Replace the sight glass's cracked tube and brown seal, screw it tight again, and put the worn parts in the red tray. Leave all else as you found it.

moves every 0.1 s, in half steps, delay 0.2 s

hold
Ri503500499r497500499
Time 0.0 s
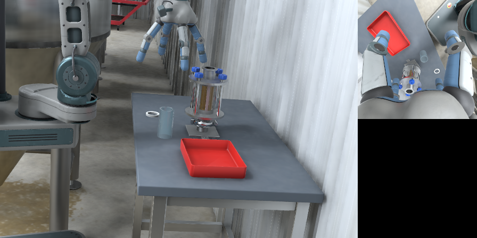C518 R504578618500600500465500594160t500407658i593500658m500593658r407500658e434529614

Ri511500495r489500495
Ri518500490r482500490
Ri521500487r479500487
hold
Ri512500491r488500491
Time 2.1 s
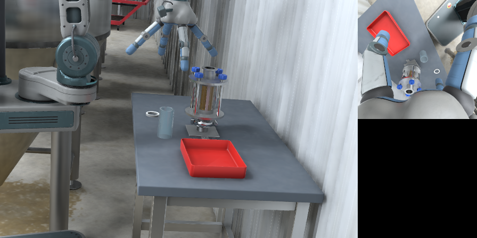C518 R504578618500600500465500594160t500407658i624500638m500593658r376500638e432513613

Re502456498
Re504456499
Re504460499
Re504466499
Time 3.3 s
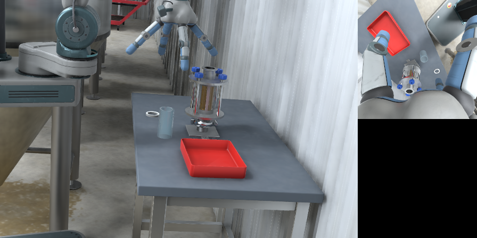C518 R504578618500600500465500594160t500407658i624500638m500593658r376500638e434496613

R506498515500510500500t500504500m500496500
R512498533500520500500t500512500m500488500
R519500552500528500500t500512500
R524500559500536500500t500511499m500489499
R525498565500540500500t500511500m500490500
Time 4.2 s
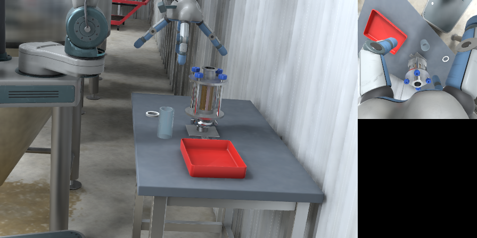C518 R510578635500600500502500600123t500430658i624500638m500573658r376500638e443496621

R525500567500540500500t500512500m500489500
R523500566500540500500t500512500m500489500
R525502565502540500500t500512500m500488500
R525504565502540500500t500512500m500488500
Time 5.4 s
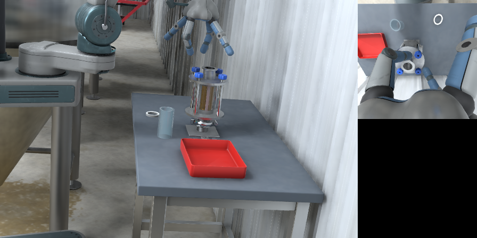C518 R523580667500600500564500577041t500471656i624500638m500531657r376500638e459496638

Rt500492503i502500498m500508504r498500498
hold
hold
hold
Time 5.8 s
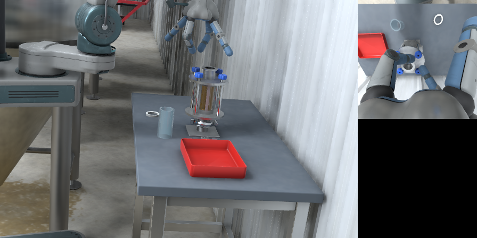C518 R523580667500600500563500577027t500476656i622500640m500522654r378500640e459496638

hold
R501514504
R503532508
R503550508495500493500
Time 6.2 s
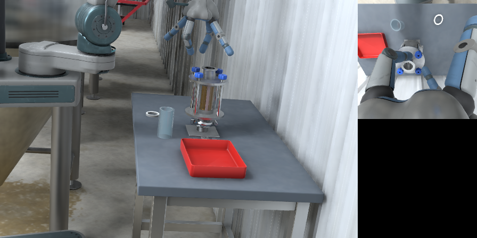C518 R523580667500600500563500577039t500471657i624500639m500529657r376500639e459497638

R501556506488500485500
R497550504485500482500
R499538504485500482500
R500520500490500487500
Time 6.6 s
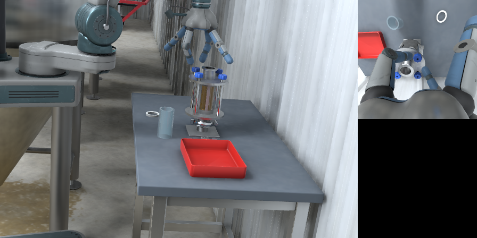C518 R523590668506600495563500577039t500471657i624500639m500529657r376500639e460497642

R500506500
hold
hold
hold
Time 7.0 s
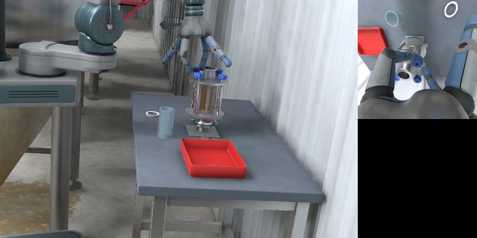C518 R523594668513599490563500577039t500471657i624500639m500529657r376500639e460497643

hold
hold
R490500513
R483500526
R491498538
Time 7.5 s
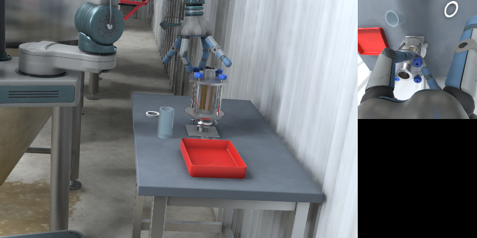C518 R523594669513599490563500577039t500471657i624500639m500529657r376500639e459497643

R509500535
R523500509
R530500480
R538500465
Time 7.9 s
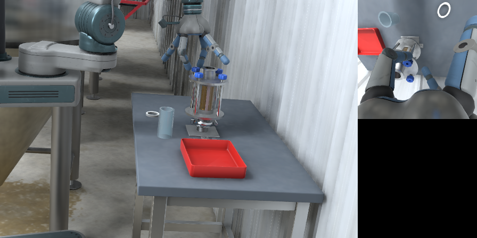C518 R523594675513599489563500577040t500470657i624500639m500529657r376500639e461497647

R545500462
R512502452t500507499
R464500442t500506499
R447496467t500501500
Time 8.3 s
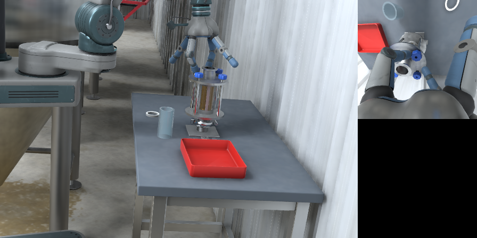C518 R529594667513599489564500577040t500470658i624500639m500529657r376500639e463498644

R459498509
R460502534
R456502536m500493498
R494500545m500491498
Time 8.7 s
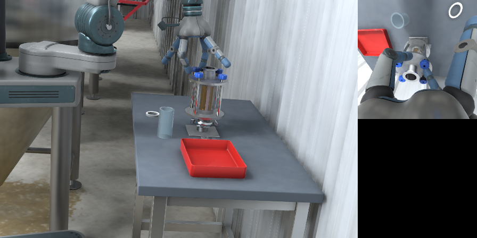C518 R520594666514599490564499577046t500471658i624500639m500536659r376500639e456496640

R538500560
R551502536m500499500
R541500491
R540498465
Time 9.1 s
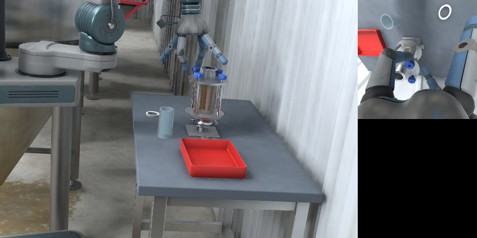C518 R523594675513599489563500577038t500471658i624500639m500528657r376500639e461497647

R545500462m500501500
R510502454t500506498
R464498442t500506498e463490446
R447496467t500501499e458490459
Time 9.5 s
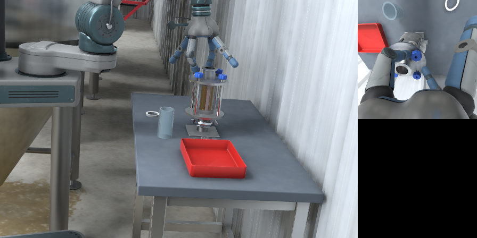C518 R529594667513599489564500577040t500470658i624500639m500529657r376500639e463497645

R459498507
R460502534
R456502536t500499501m500493499
R492500545m500492498
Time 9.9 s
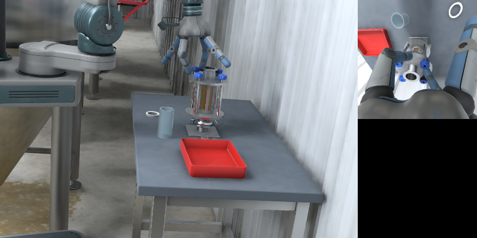C518 R520594666514599490564499577045t500471657i624500639m500536659r376500639e456496640

R536500560m500492498
R551502536m500499499
R543502490m500501500
R540498465
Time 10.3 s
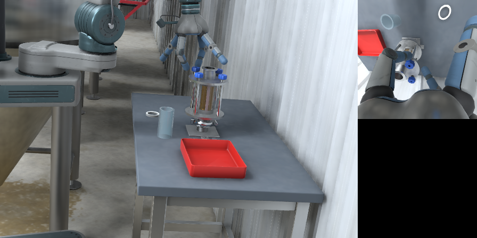C518 R523594675513599489563500577038t500470658i624500639m500528657r376500639e461497647

R545500462t500504499
R510502454t500507498
R464498442t500506498
R447496467t500501499
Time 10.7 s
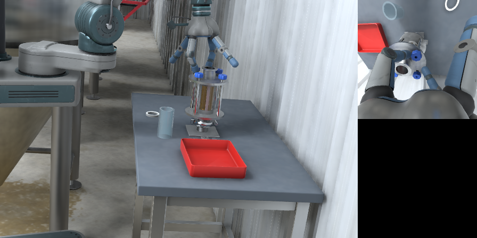C518 R529594667512599489564500577040t500470658i624500639m500529657r376500639e463498644

R457498508t500499500
R458502534
R456502536m500494498
R494500547m500491498
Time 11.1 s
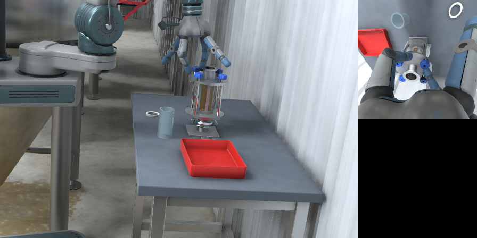C518 R520593666514599490564499577046t500471657i624500639m500536659r376500639e456496640

R538500560
R551502534m500498500
R541500491m500501500
R540498466
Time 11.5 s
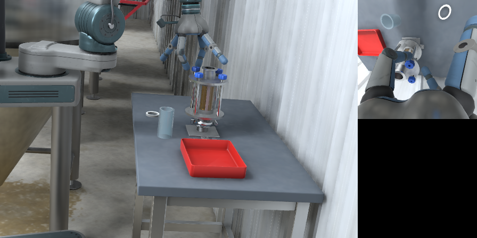C518 R523594675513599489563501577039t500470657i624500639m500528657r376500639e461497647

R546500464
R510502452t500507498
R464498442t500507498
R447496467t500502500
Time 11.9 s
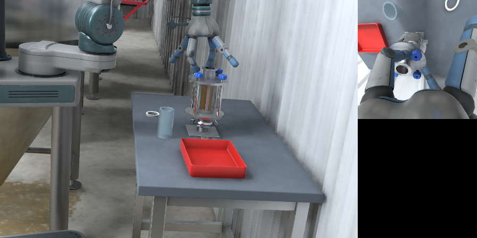C518 R529594667512599489564500577040t500470657i624500639m500529657r376500639e463497644

R457500510t500499500
R460504534
R456502534t500499500m500494498
R494500545m500491498
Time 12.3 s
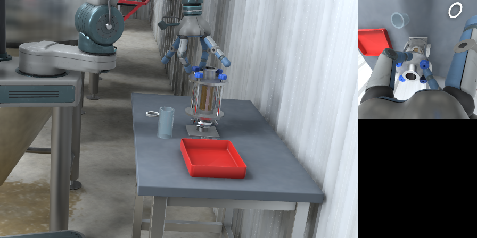C518 R520594666514599490564499577046t500471657i624500639m500536659r376500639e456496640

R538500560
R551502536m500498500
R541500491m500501500
R540496466
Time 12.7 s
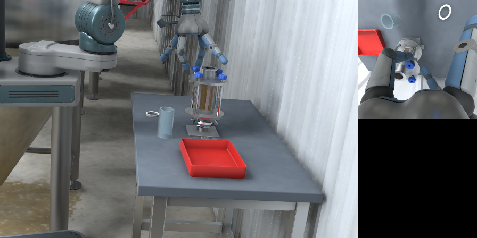C518 R523594675512599489563501577038t500470657i624500639m500528657r376500639e461497647

R546500464
R510502454t500507499
R464498440t500507499
R447496467t500502499
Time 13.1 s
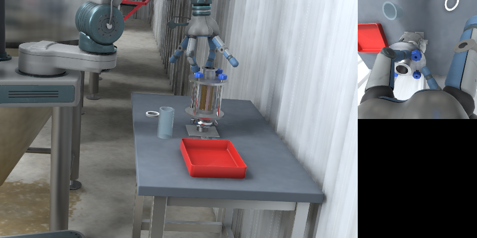C518 R529594667512599489564500577040t500470658i624500639m500529657r376500639e463497645

R457500510t500499500
R460502534
R456502534m500494499
R494500545m500492498
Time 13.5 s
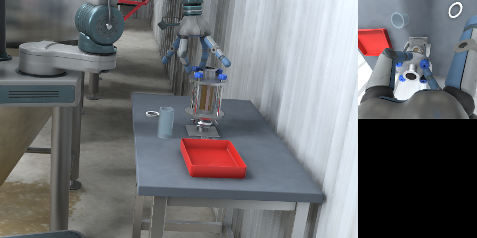C518 R520593666514599490564499577045t500471657i624500639m500536659r376500639e455496641

R536500562m500492498
R551502536m500498499
R541500491m500501500
R540498465
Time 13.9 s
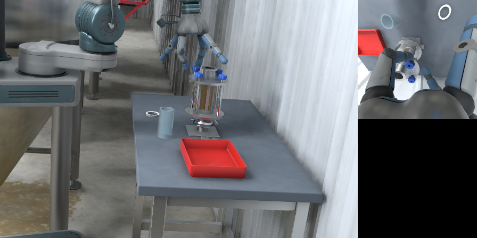C518 R523594675513599489563500577038t500471657i624500639m500528657r376500639e461497648

R545500462
R512502452t500507498e493500465
R464498442t500506498
R447496465t500501499
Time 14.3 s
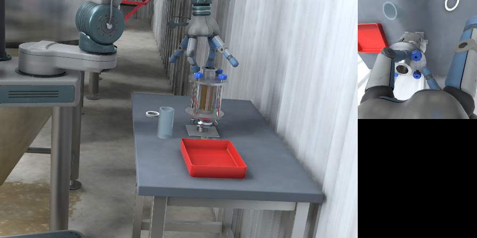C518 R529594667512599489564500577040t500470658i624500639m500529657r376500639e463497644

R457498510t500499500
R460502535
R456502536m500494499
R492500545m500492498
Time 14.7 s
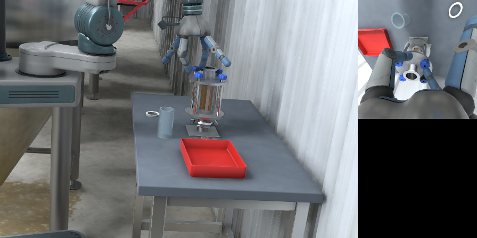C518 R520593666514599490564499577046t500471657i624500639m500536659r376500639e456496640

R536500560m500493498
R551502536m500498499
R543502490m500501500
R540498465
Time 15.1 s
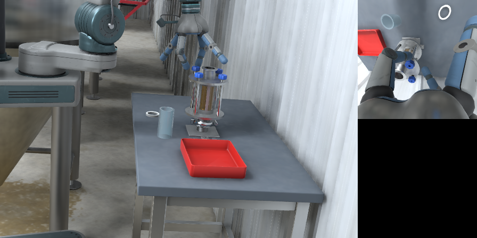C518 R523593675513599489563500577039t500470657i624500639m500528657r376500639e461497647

R550500469
R537502487t500507499
R512500498t500507499
R500498498
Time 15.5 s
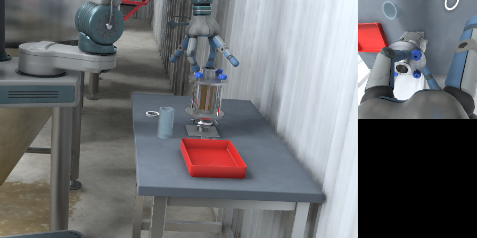C518 R531594669512599490564500577041t500469658i624500639m500529657r376500639e465498646

Rt500503499
hold
R486500484
R459500451
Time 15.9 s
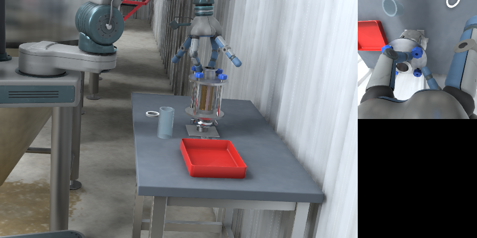C518 R531593669513599490563500577038t500472657i624500639m500529657r376500639e465498646

R445498451t500499500
R452498490t500498500
R461500525
R454502536m500495499
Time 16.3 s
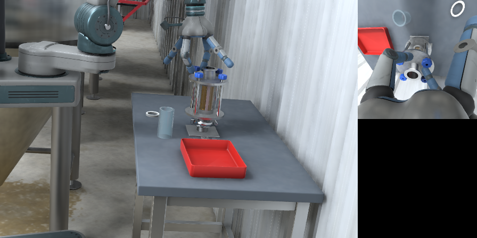C518 R523593662514598490564498577043t500472657i624500639m500534658r376500639e457496640

R473500540m500492498
R519500556m500491498
R549502552m500496499
R546502512m500499500
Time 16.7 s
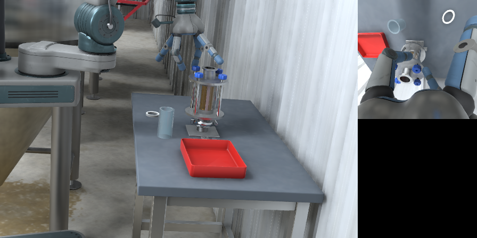C518 R519593671514599490563499577039t500471657i624500639m500529657r376500639e457496644

R539498475m500501500
R548498463t500501500
R531500460t500505499
R484500444t500507498
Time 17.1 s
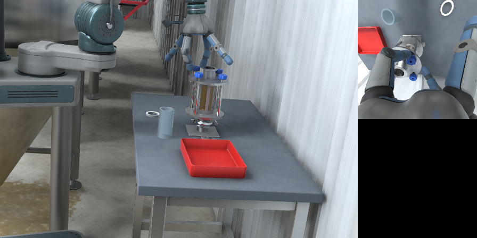C518 R528593670512599489564500577045t500465659i624500639m500529657r376500639e463498647

R451498450t500504499
R452498488t500501500
R461502525t500499500
R454502534
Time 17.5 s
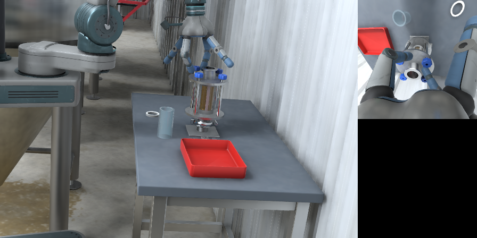C518 R523593662514598490564499577042t500472657i624500639m500533658r376500639e457496640

R471500538t500499500m500492498
R518500558m500491498
R549502552m500496499
R548502512m500499500
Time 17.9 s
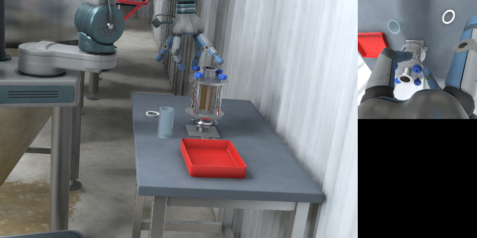C518 R519593671514599490564499577040t500471657i624500639m500529657r376500639e457496644

R539498473m500501500
R544498466
R535502473502494502500
R505502477507484507500t500503500
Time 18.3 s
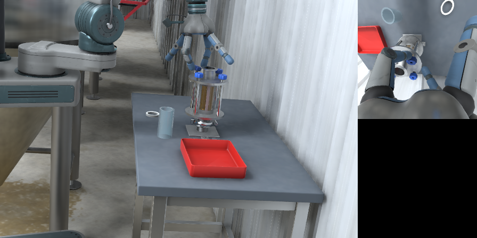C518 R528593670513599489564500577042t500468658i624500639m500529657r376500639e463498647

R479498477509476509500
R470498488509474511500
R476500501508474513500
R485500506506474515500
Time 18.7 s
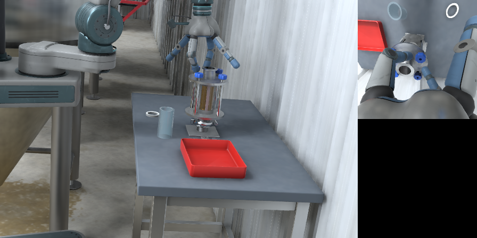C518 R526593667508600496552499586039t500471658i624500639m500529657r376500639e462497642

R492500503506480511500
hold
R498500502502498502500
hold
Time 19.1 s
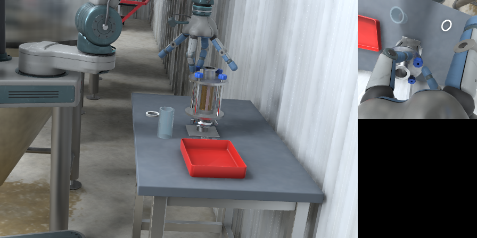C518 R524593668500600500539500592039t500471658i624500639m500529657r376500639e464498640

hold
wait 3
Rt500505500m500496500
hold
Rt500506500m500496500
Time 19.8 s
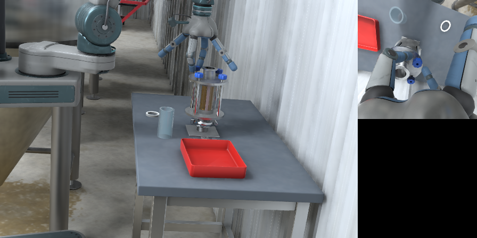C518 R524593668500600501540499592039t500471658i624500639m500529657r376500639e464498640

Rt500506500m500496500
Rt500506500m500496500
Rt500506500m500496501
Rt500500499m500496500
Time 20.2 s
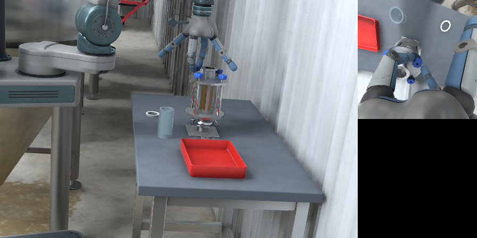C518 R524593668500600501540499592026t500479658i624500639m500524657r376500639e464498640

Rt500503499m500497499
Rt500507497i498500501m500492496r502500501
Rt500511495i495500505m500487493r505500505
R500500500500492500500t500511494i493500506m500485492r507500506
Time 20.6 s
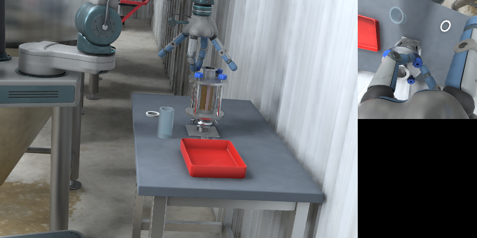C518 R524593668500600501540499592022t500480658i624500639m500522658r376500639e464498640

R500500500500476500500t500511495i493500505r507500505
R500498502500466500500i493500505r507500505
R500496502500462500500i493500505r507500505
R500490502500470500500i493500505r507500505
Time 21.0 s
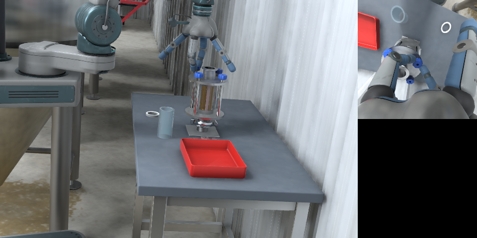C518 R524593668500600501530499596020t500482657i616500645m500521657r384500645e464498640

R500478500500484500500i493500505r507500505
R500470502i493500504r507500504
R500466502i493500504m500485493r507500504
R498472514500504500500t500507497i494500503m500489496r506500503
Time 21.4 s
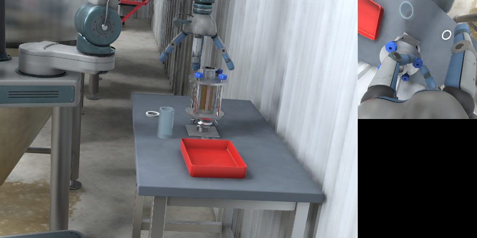C518 R524590668500600501512499599020t500482657i608500651m500521657r392500651e463497639

R494486533500506500500t500505498i495500503m500493497r505500503
R491506556500508500500i498500501r502500501
R487528572500510500500i501500499r499500499
R486548580500512500500m500491496
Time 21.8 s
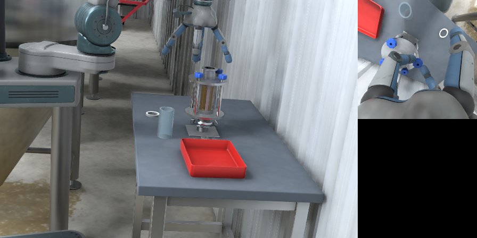C518 R523585673500600501515499599021t500482657i601500654m500522657r399500654e462497642

R485564583500512500500t500506497i501500500m500490495r499500500e533514550
R486578577500514500500t500507497i498500501m500488495r502500501
R489588566500514500500t500508496i497500502m500487494r503500502
R491596556502514500500t500509496m500486493
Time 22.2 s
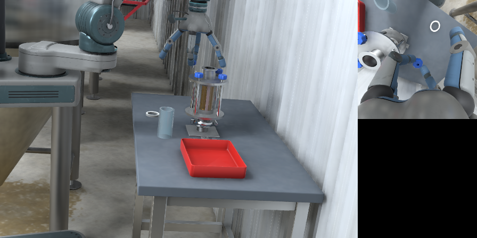C518 R520596689500600500523500597021t500482657i602500654m500522657r398500654e469500653

R492604543502514500500t500510495i497500501m500484492r503500501
R494606529502514500500i499500500r501500500
R496604519502514500500i499500500r501500500
R499594508500510498500i499500500r501500500
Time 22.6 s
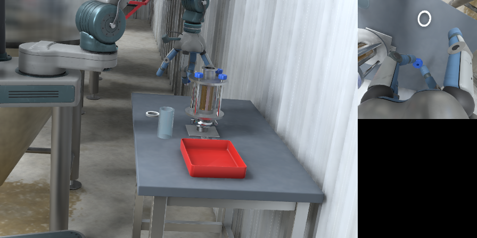C518 R518617700499600500533500594020t500482657i598500656m500521657r402500656e477507666

R500580502500506498500
R500558500
R502538500
R500520500502500500500
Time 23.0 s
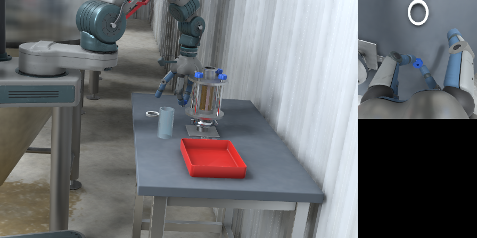C518 R518635702500600500539500592020t500482657i597500656m500521657r403500656e485514673

R500508498t500507497m500489495
R500502498t500504499i501500500m500493497r499500500
Ri504500499r496500499
Ri505500498r495500498
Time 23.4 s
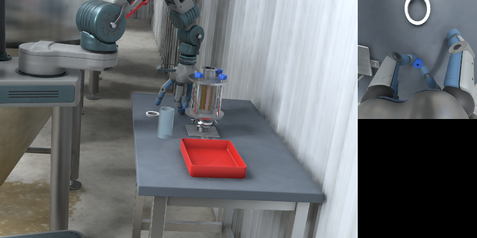C518 R518639702500600500539500592020t500482657i597500656m500522657r403500656e486516674

Rt500504498i503500498m500494498r497500498
Rt500501499i499500500m500498499r501500500
Rt500499500i497500501m500501500r503500501
Rt500497500m500503500
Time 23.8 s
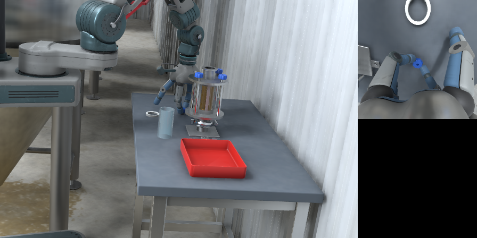C518 R518639702500600500539500592023t500481658i600500654m500522657r400500654e486516674

Rt500495500i498500501m500505500r502500501
Rt500489500i511500494m500509500r489500494
Rt500492500i518500490m500505500r482500490
Ri515500491r485500491
R500496500i514500490r486500490
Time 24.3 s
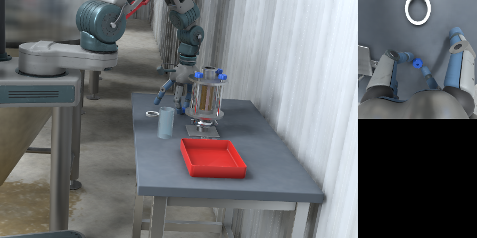C518 R518639702500600500539500592039t500471658i608500650m500530657r392500650e486516674

R500484500i510500492r490500492
R500466500
R502442500500502500500i504500496r496500496
R502424498500506500500
